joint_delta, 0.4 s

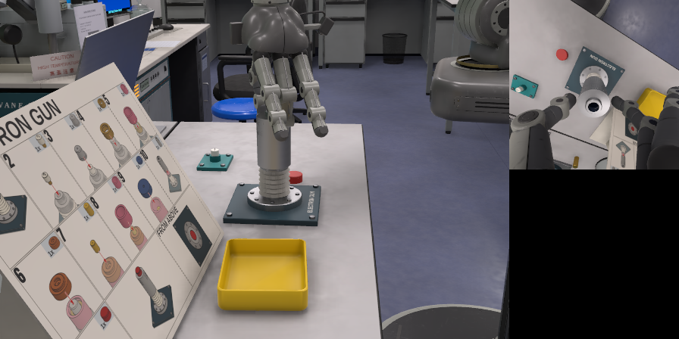R joints -27 36 42 88 -47 78 -74, 390 490 157, 0 0 -100, -58 81 0, 62, tips 0 -44 175, 30 123 159, 0 41 178, -30 124 158. Torso joints 738. Camera 109 1430 427, 30 -89 -34, -95 -31 -2

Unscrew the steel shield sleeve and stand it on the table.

R444474412500566481945501t500500500i500503498m500500500r500501499
